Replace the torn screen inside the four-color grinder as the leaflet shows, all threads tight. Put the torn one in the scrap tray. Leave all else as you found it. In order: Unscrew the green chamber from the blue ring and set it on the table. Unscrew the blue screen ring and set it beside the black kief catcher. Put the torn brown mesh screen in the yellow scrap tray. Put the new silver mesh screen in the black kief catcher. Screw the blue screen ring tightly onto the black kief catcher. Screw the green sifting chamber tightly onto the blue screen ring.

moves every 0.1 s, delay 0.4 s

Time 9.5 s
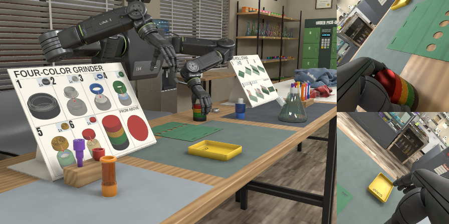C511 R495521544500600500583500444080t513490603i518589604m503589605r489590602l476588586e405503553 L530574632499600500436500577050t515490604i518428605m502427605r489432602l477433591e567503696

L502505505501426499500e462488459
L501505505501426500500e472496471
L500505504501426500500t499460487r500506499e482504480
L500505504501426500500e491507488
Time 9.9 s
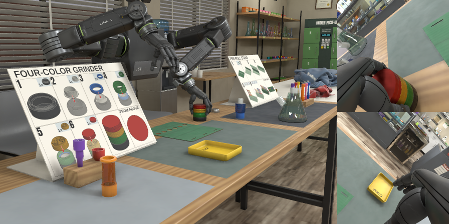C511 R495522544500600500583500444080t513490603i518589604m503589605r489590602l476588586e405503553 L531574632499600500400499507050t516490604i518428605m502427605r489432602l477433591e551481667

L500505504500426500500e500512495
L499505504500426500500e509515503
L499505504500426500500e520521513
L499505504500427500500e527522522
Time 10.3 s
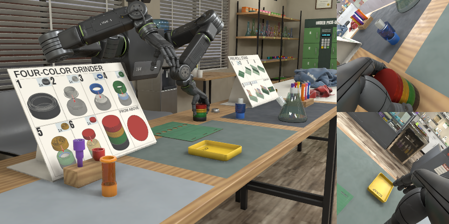C511 R495521544500600500583500444080t513490603i518589604m503589605r489590602l476588586e405503553 L532574632500600500430500428050t520490604i518428605m502428605r489435602l477433591e544479660

L499505504500427501500e531521530
L498505503500426501500e532518537
L498505503500426501500e536523549
L498505503501426501500e535523556
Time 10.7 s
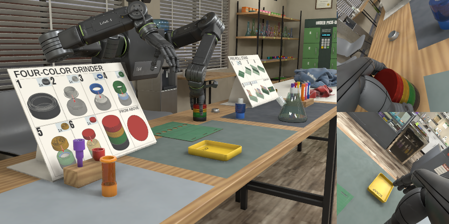C511 R495521544500600500583500444080t513490603i518589604m503589605r489590602l476588586e405503553 L532574632501600499509499400049t520491604i517429605m502429605r489435602l477433591e549484664

L498505503500426501500
L498505502500426501500
L498505502500426501500
L499505502500431501500
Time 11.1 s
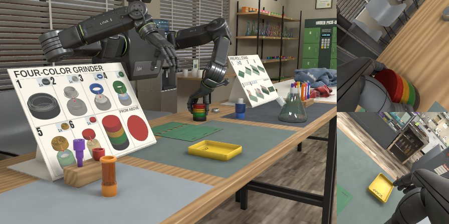C511 R495521544500600500583500444080t513490603i518589604m503589605r489590602l476588586e405503554 L532574633501600499581499441049t520491604i517429605m502429605r489436602l477433591e560489679

L499505501499441501500
L499505501499457501500
L500505501499475501500
hold
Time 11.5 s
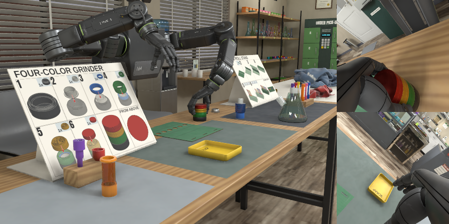C511 R495521545500600500583500444080t513490603i518589604m503589605r489590602l476588586e404502554 L531574633501600501595499532050t518491604i517429605m502429605r489435602l477433591e566487696

hold
hold
hold
L500502502t499476496i500513499m501507499r501503500
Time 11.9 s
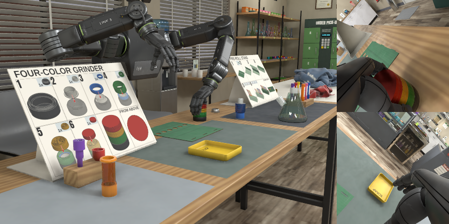C511 R495521544500600500583500444080t513490603i518589604m503589605r489590602l476588586e405503553 L531574633500600500576500565050t518491604i517429605m502429605r489435602l477433591e565481699

L500499501t500498500i500501500m500501500r500501500
L500498501t500501500i500499500m500499500r500499500l500499500
L500496501t500501500i500499500m500499500r500498500l500498500
L500492502t500501500i500498500m500498500r500498500l500497500
L500487502t500502500i500498500m500498500r500497500l500497500
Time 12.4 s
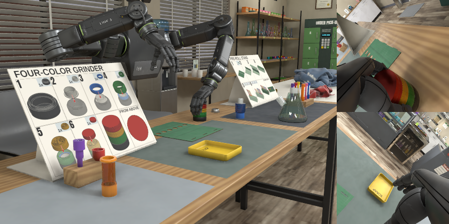C511 R495521544500600500583500444080t513490603i518589604m503589605r489590602l476588586e405503553 L531574633500600500575500566051t518492604i517428605m502428605r489434602l477433591e565481699

L500479501t498508499i500493500m501492500r500490500l500492500
L500472501500501500500t497511499i500489500m501488500r501486500l500489498
L500468501500511500500t496508500i500492500m501491500r501488500
L500468501500524500500i500498500m501497500l500494497
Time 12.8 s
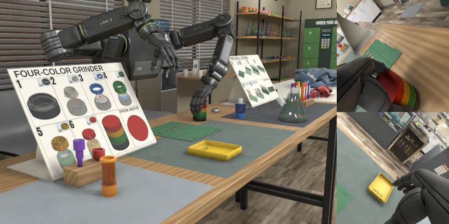C511 R495521544500600500583500444080t513490603i518589604m503589605r489590602l476588586e404503554 L531572633500600500575500566056t518495604i517426605m502426605r488432602l477430591e565479700

L500477501500543500500m501502500
L501488501500558500500t499499500
L501497501501568500500l499497499
L501499500501572500500e491517449
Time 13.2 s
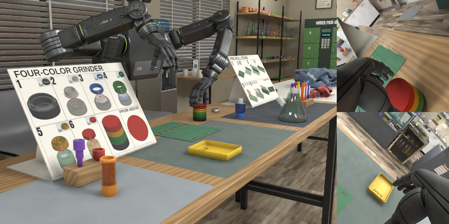C511 R495521544500600500583500444080t513490603i518589604m503589605r489590602l476588586e404503554 L531562633500600500582500557077t514505604i517416605m503415605r489417603l477420590e564475703

L500500500501573500500e483508443
L499500500500574500500e471490438
L499500500501574500500e454468434
L499500500501574500500e441456436
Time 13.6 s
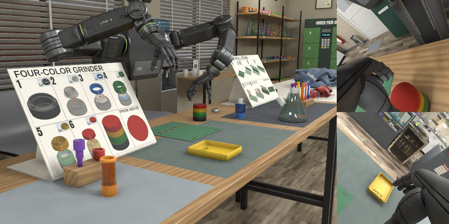C511 R495521544500600500583500444080t513490603i518589604m503589605r489590602l476588586e404503554 L532559633501600500599499488074t513504604i517417605m504417605r489417602l477418589e564482693

L500499500501573499500e439459446
L500499501501573499500
L501499502501574499500
L501500501501574500500e482489490
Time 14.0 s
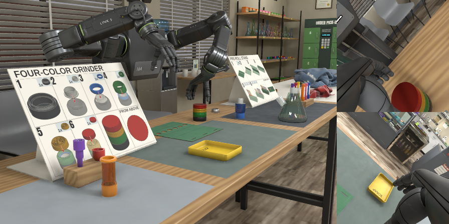C511 R495521544500600500583500444080t513490603i518589604m503589605r489590602l476588586e404503554 L531559633500600499555499417074t513504604i517417605m504417605r489417602l476417588e551474672

L500500501501574500500e494493499
L499500500500574499500e505497507
L498500500500574499500e514500514
L498500500499574500500
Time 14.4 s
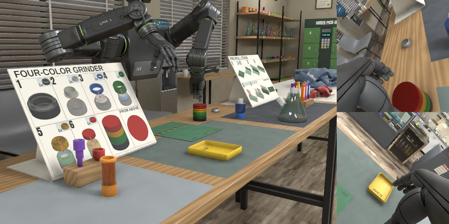C511 R495521544500600500583500444080t513490603i518589604m503589605r489590602l476588586e405503553 L532559633499600500473500404074t513504604i517417605m504417605r489417602l476417588e539466663

L498500500499574500500
L497500501499574500500e508482526
L496500502500574500500e521492536
L496500503500574500500e538507552
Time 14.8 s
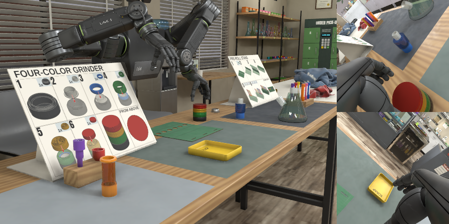C511 R495521544500600500583500444080t513490603i518589604m503589605r489590602l476588586e405503553 L532559633500600501409500458074t513504604i517417605m504417605r489417602l476417588e542465667

L497500503500574501500e545517564
L498500503500574501500e549530577
L498500504499574501500e544539583
L499500504499572500500e533539576
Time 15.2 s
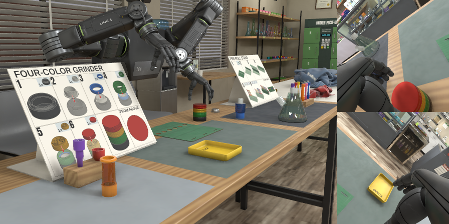C511 R495521544500600500583500444080t513490603i518589604m503589605r489590602l476588586e405503553 L531559632500600501414500551074t513504604i517417605m504417605r489417602l476417588e548461678

L500500504498563500500e518526555
L501499502497551501500e506510531
L500498500497532501500
hold
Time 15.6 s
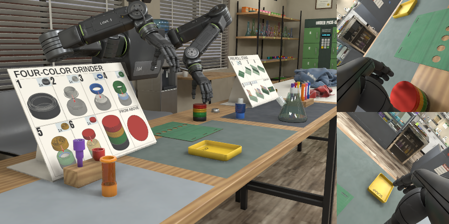C511 R495521544500600500583500444080t513490603i518589604m503589605r489590602l476588586e404503554 L531559633500600503472497596074t513504604i517417605m504417605r489417602l476417588e562472704

hold
hold
hold
L500508501t499495500i500505500m500503500r500502500l500502501e505514501
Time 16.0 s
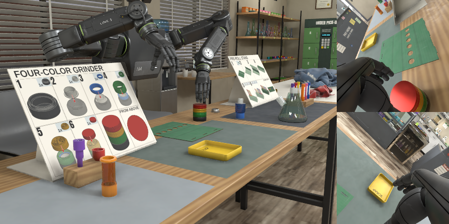C511 R495521544500600500583500444080t513490603i518589604m503589605r489590602l476588586e404503554 L531559633500600500518500598074t513504604i517417605m504417605r489417602l476417588e564474711

L500517501t499490500i500510500m500509500r500507500l501507503e509527502
L500525502t500486500i500514500m500512500r500511500l501511503e510534500
L500526502t500487500i500514500m500512500r500511500l500511502e509532500
L500522502t500494500i500506500m500511500r500511500e506525499
